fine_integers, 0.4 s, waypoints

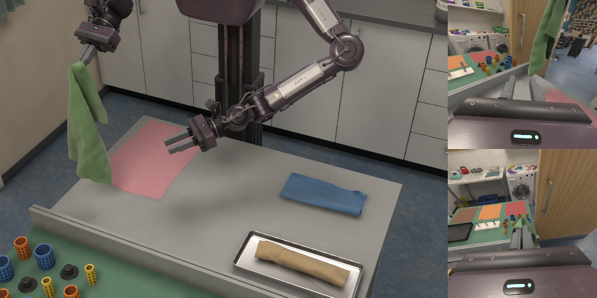R 596 -150 1304, 88 -6 -47, -7 -100 0, 2. L 534 66 1062, 69 -69 -21, -70 -71 0, 30. Base. Camera 1640 754 2069, -71 -33 -62, -42 91 -1
59554,-15017,130372,26593,-992,16033,188,53374,6633,106152,19657,-8113,15934,2961,0,0,0

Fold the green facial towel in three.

59540,-15101,131100,26561,-1016,16053,15,53277,6546,106805,19656,-8112,15930,2961,7,-10,-1
